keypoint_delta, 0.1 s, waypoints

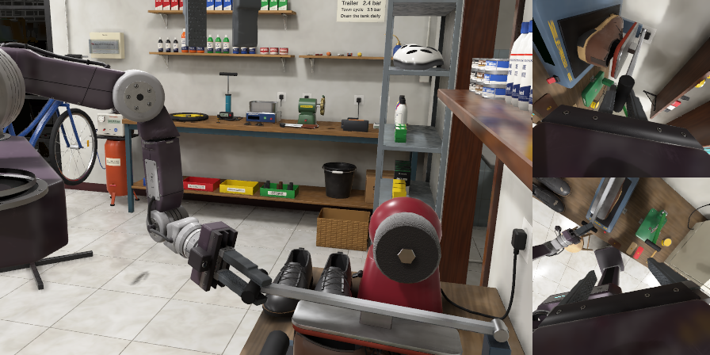R -53 -17 587, 0 100 0, 52 0 -86, 110. L -3 378 783, 70 19 -69, 21 -98 -5, 23. Camera 584, 0 23 97, 100 -2 0

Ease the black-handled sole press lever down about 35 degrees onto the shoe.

R501500500 L500510500495522501505477499
